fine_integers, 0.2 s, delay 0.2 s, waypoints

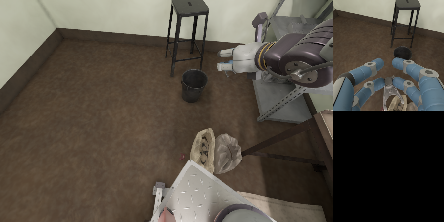R 712 292 923, 49 59 -64, 77 -64 1, 14, tips 18 -15 147, 18 14 147, -18 15 145, -18 -14 144. Base. Camera 299 229 1229, 39 29 -87, 60 -80 0
71156,29169,92295,-23205,-11005,-10879,1358,1842,-1509,14683,1842,1448,14695,-1842,1509,14462,-1842,-1428,14382,0,0,0

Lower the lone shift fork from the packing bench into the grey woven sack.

71149,29148,88037,-23181,-11124,-10852,1374,1842,-1585,14680,1842,1439,14699,-1842,402,14055,-1842,-336,13990,31,20,4
